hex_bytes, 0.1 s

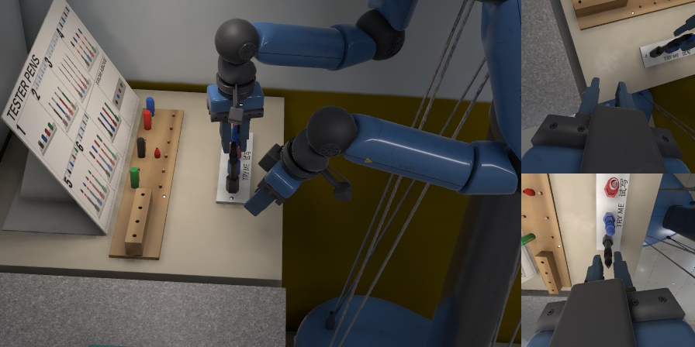R -6 959 1180, 0 100 1, 98 0 21, 21. L 41 939 1007, -44 87 23, 46 0 89, 30. Base. Camera 1943, 3 66 75, 100 -5 0

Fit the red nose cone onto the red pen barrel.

80A7F9772800800800C7D800800800800800800AF8800800800
